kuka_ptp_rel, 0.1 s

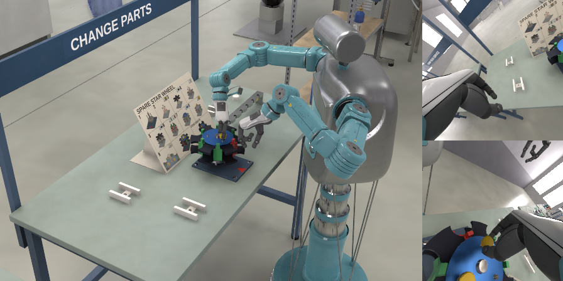R joints 89 31 -90 88 108 -56 -40, 482 -46 171, 0 0 -100, 1 100 0, 11, tips 15 28 124, 16 64 125, 7 44 63. L joints 114 76 -81 132 82 -87 56, 402 300 347, 0 0 -100, -100 0 0, 6, tips 15 -32 124, 16 -62 125, 6 -44 74. Torso joints 372. Base. Camera 541 1841 1348, -1 -84 -54, -100 0 1

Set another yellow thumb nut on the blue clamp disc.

R: PTP_REL {A1 -0.25, A2 -0.03, A3 -0.05, A4 -0.08, A5 -0.13, A6 0.16, A7 -0.13}
R: GRIP(0.0)
L: GRIP(6.1)
